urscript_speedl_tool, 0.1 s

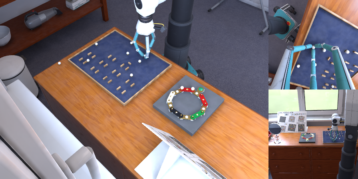R 31 815 880, 0 100 0, -76 0 -65, 11, tips 0 -12 200, 11 6 200, -10 6 200. Base. Camera 837, -2 78 63, 100 3 0

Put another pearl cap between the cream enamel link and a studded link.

speedl(in_tool([-0.005, 0.001, -0.007, 0.00, 0.00, 0.00]), a=5)
rq_move(255)
set_thumb([0.000, 0.035, -0.016])
set_index([-0.041, -0.026, -0.021])
set_middle([0.037, -0.025, -0.019])
set_base([0.000, 0.000, 0.00])
